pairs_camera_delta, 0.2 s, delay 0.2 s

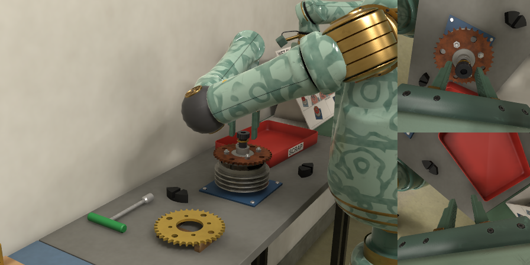R 312 -135 1488, 0 95 32, -43 -28 86, 30. L 112 0 1286, 0 95 32, -92 -13 37, 47. Base. Camera 1402, 0 -95 -32

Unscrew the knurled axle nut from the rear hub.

R: position x=+0 y=+0 z=+0 | L: position x=+0 y=+3 z=+1 rotation rx=+0.0 ry=+0.0 rz=+0.0 grip=-23 | base forward=+0 left=+0 turn_left=+0.0
